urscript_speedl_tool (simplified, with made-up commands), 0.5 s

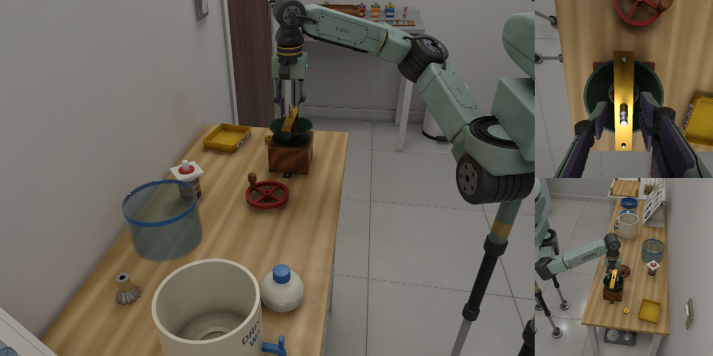R 40 455 1023, 0 100 0, -98 0 22, 39. Base. Camera 623, -3 55 84, 100 5 0

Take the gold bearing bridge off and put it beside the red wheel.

speedl(in_tool([0.000, 0.000, 0.011, 0.00, 0.01, 0.00]), a=5)
rq_move(226)
set_base([0.000, 0.000, 0.000])
